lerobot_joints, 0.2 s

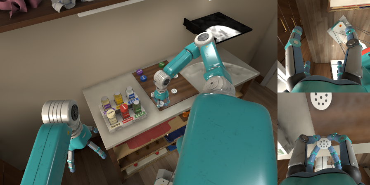R joints 49 90 -69 132 -104 68 59, 311 -375 794, 0 -1 -100, -100 4 0, 33, tips 0 -21 122, 22 0 122, 0 25 123, -24 0 123. L joints 111 50 -76 93 -65 96 -22, 445 126 1089, 0 0 -100, 0 -100 0, 126, tips 0 73 123, 73 0 123, 0 -73 123, -73 0 123. Torso joints 386. Base. Camera 153 285 1659, 28 -60 -75, -93 -36 -5
{"right_j1.pos": 49.0, "right_j2.pos": 89.9, "right_j3.pos": -69.3, "right_j4.pos": 131.9, "right_j5.pos": -104.1, "right_j6.pos": 68.5, "right_j7.pos": 59.2, "right_grip.pos": 26, "right_thumb_x.pos": 0.0, "right_thumb_y.pos": -21.0, "right_thumb_z.pos": 122.5, "right_index_x.pos": 21.8, "right_index_y.pos": 0.0, "right_index_z.pos": 122.5, "right_middle_x.pos": 0.0, "right_middle_y.pos": 25.5, "right_middle_z.pos": 123.3, "right_ring_x.pos": -24.3, "right_ring_y.pos": 0.0, "right_ring_z.pos": 122.9, "left_j1.pos": 110.7, "left_j2.pos": 49.7, "left_j3.pos": -76.1, "left_j4.pos": 92.9, "left_j5.pos": -65.4, "left_j6.pos": 96.3, "left_j7.pos": -21.7, "left_grip.pos": 100, "left_thumb_x.pos": 0.0, "left_thumb_y.pos": 72.7, "left_thumb_z.pos": 123.1, "left_index_x.pos": 72.8, "left_index_y.pos": 0.0, "left_index_z.pos": 123.1, "left_middle_x.pos": 0.0, "left_middle_y.pos": -72.8, "left_middle_z.pos": 123.1, "left_ring_x.pos": -72.8, "left_ring_y.pos": 0.0, "left_ring_z.pos": 123.1, "t1.pos": 386.2, "forward.pos": 0.0, "left.pos": 0.0, "turn_left.pos": 0.0}

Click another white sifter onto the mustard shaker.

{"right_j1.pos": 53.8, "right_j2.pos": 91.3, "right_j3.pos": -66.4, "right_j4.pos": 132.3, "right_j5.pos": -97.3, "right_j6.pos": 72.7, "right_j7.pos": 48.0, "right_grip.pos": 15, "right_thumb_x.pos": 0.0, "right_thumb_y.pos": -9.7, "right_thumb_z.pos": 117.5, "right_index_x.pos": 5.4, "right_index_y.pos": 0.0, "right_index_z.pos": 114.8, "right_middle_x.pos": 0.0, "right_middle_y.pos": 5.7, "right_middle_z.pos": 114.8, "right_ring_x.pos": -5.8, "right_ring_y.pos": 0.0, "right_ring_z.pos": 114.6, "left_j1.pos": 110.6, "left_j2.pos": 49.7, "left_j3.pos": -76.1, "left_j4.pos": 92.9, "left_j5.pos": -65.4, "left_j6.pos": 96.3, "left_j7.pos": -21.8, "left_grip.pos": 100, "left_thumb_x.pos": 0.0, "left_thumb_y.pos": 72.7, "left_thumb_z.pos": 123.1, "left_index_x.pos": 72.8, "left_index_y.pos": 0.0, "left_index_z.pos": 123.1, "left_middle_x.pos": 0.0, "left_middle_y.pos": -72.8, "left_middle_z.pos": 123.1, "left_ring_x.pos": -72.8, "left_ring_y.pos": 0.0, "left_ring_z.pos": 123.1, "t1.pos": 385.9, "forward.pos": 0.1, "left.pos": 0.0, "turn_left.pos": 0.0}
